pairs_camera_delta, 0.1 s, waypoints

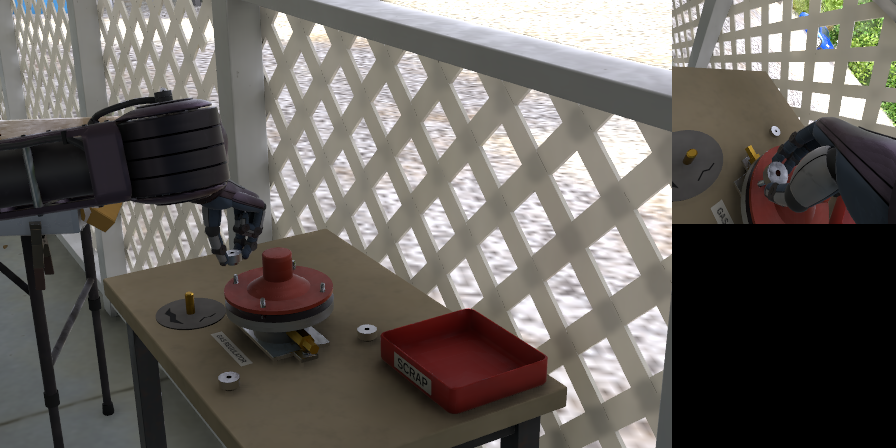R -132 36 1295, 4 93 36, 64 -30 71, 18, tips 12 23 104, 20 54 106, 5 53 105, -9 36 47, -18 35 42. Base. Camera 613, -3 -93 -36

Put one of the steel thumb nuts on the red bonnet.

position x=+1 y=+6 z=+2 rotation rx=-0.1 ry=+0.5 rz=+0.3 grip=-14 thumb thumb_x=+1 thumb_y=+12 thumb_z=-3 index index_x=-1 index_y=-8 index_z=-2 middle middle_x=+0 middle_y=-4 middle_z=-2 ring ring_x=+0 ring_y=+0 ring_z=+0 little little_x=+1 little_y=-1 little_z=+1 | base forward=+0 left=+0 turn_left=+0.0
